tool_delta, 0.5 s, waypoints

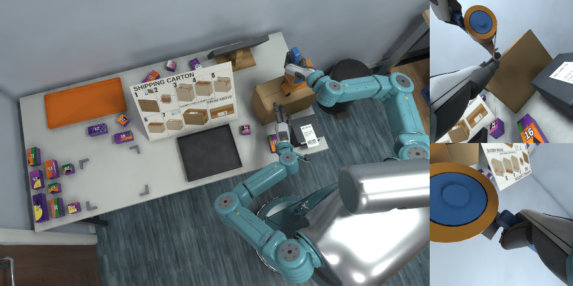R 280 1026 672, 5 5 100, -98 19 4, 0, tips 15 63 103, 21 39 73, 5 36 68. L 257 1308 466, -5 90 44, 11 44 -89, 32, tips 55 -104 74, 28 -145 93, 4 -157 98. Base. Camera 2226, -1 96 30, 100 1 0

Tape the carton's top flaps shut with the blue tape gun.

R494571470501496494500t505522479i498496499m500498498 L499503508495500500485t500499501i500504506m500512513 B500500500
